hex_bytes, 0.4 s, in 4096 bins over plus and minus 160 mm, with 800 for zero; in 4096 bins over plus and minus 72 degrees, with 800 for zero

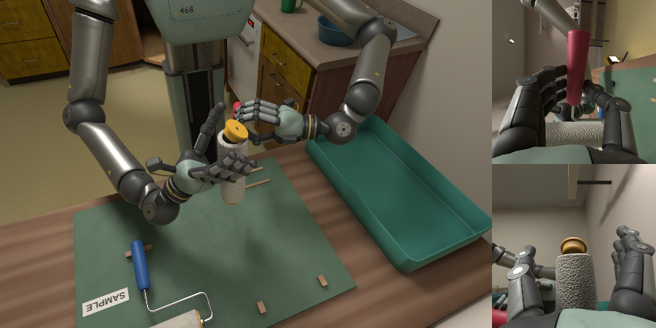R -20 358 396, 62 -77 17, 28 2 -96, 126, tips 0 -73 145, 23 72 147, 0 71 147, -23 72 147. L 2 458 546, -99 5 9, 5 100 0, 21, tips 0 22 144, 23 -17 146, 0 -17 146, -23 -17 146. Base. Camera 677, 2 74 67, 100 -3 0

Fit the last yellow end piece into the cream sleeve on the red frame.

8048027FD80F7C97E938880088D7FA8007457F980074F7FA8007527F980194E819800800800F36800800800800800800800800800800800800800800800
